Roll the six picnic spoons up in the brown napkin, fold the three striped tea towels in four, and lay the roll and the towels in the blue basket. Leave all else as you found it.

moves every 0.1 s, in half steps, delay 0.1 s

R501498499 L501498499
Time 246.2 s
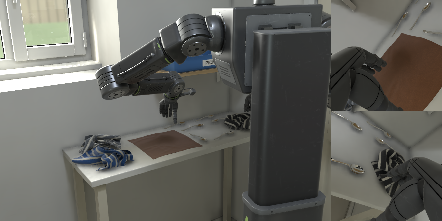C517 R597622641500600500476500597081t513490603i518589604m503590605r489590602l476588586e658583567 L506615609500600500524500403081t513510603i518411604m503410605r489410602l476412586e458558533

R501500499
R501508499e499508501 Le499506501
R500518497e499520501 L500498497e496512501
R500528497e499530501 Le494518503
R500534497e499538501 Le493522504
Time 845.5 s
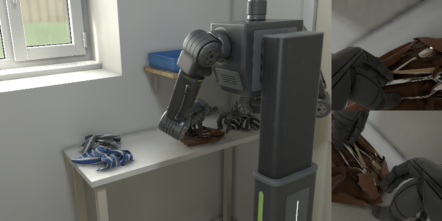C517 R568645653491598519448479583030t513518605i520560605m505560605r492534555l482533550e656601600 L537649653520596517553504415023t513479604i518443605m503443605r489443602l476441592e508603556

Lt500499500
hold
hold
hold
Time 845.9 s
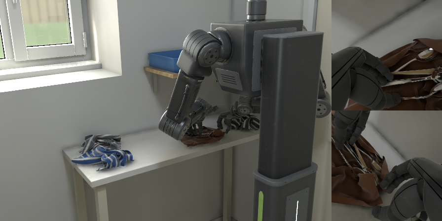C517 R568645653491598519448479583030t513518605i520560605m505560605r492534555l482533550e656601600 L537648653520596517553504415022t512478605i518443605m503443605r489443602l476441592e508603556

R499508499
R499516499
R499522499
R499524499
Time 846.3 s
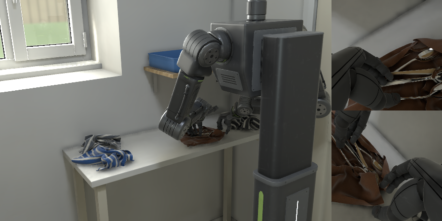C517 R568646653491598519448479583030t513518605i520560605m505560605r492534555l482533550e655601600 L537648653520596517553504415022t512478605i518443605m503443605r489443602l476441592e508603556

hold
R500508497
hold
hold
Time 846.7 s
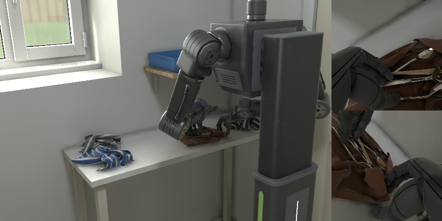C517 R568649653491598519448479583030t513518605i520560605m505560605r492534555l482533550e655602599 L537648653520596517553504415022t512478605i518443605m503443605r489443602l476441592e508603556

hold
L499500499496500498500
L499500499490500495500
L499502501489500494500
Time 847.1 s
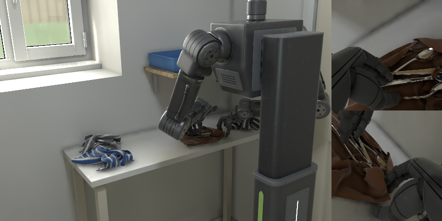C517 R568649653491598519448479583030t513518605i520560605m505560605r492534555l482533550e655602599 L537648653520597516553503415022t512478605i518443605m503443605r489443602l476441592e508603556

L499500501489500494500
L500500500490502493500
L500500500487502493500
L499502499487500493500
